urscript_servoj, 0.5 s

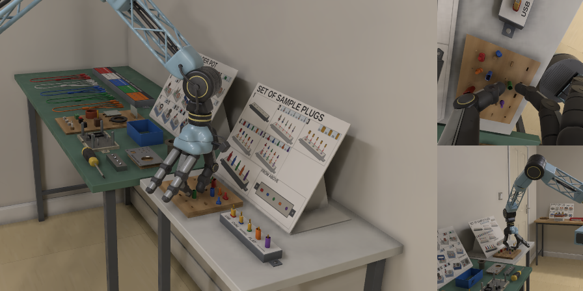R joints -43 56 -48 106 53 49 118, 684 88 49, -6 -3 -100, -87 -49 7, 18, tips 0 -22 176, 30 122 159, 0 20 179, -30 125 157. Torso joints 528. Camera 367 -1214 676, 26 90 -36, 96 -27 3
servoj([-0.7569, 0.9731, -0.8349, 1.8448, 0.9181, 0.8474, 2.0612])
rq_move(224)
set_thumb([0.000, -0.022, 0.176])
set_index([0.030, 0.122, 0.159])
set_middle([0.000, 0.020, 0.179])
set_ring([-0.030, 0.125, 0.157])
set_torso([0.528])

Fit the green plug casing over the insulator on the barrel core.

servoj([-0.7541, 0.9762, -0.8300, 1.8450, 0.9226, 0.8421, 2.0584])
rq_move(237)
set_thumb([0.000, -0.018, 0.176])
set_index([0.030, 0.124, 0.157])
set_middle([0.000, 0.014, 0.178])
